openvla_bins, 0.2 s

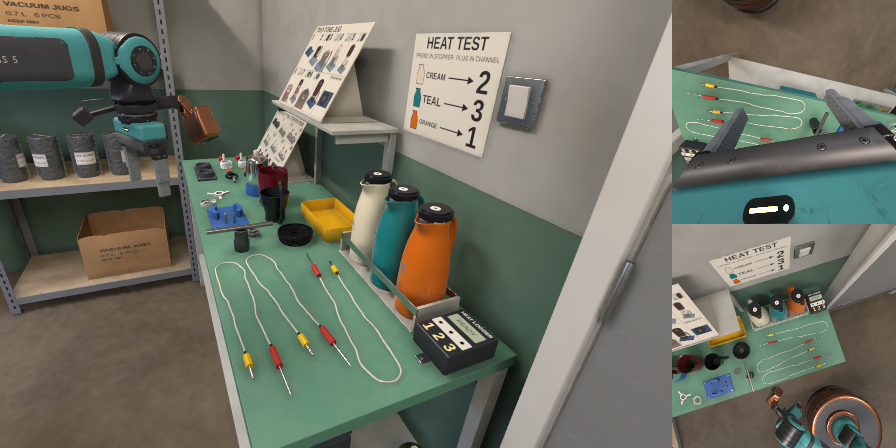R -373 -84 724, -6 90 43, -77 -31 56, 110. Camera 552, 5 -90 -43

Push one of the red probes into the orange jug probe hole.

128 128 128 128 128 128 241
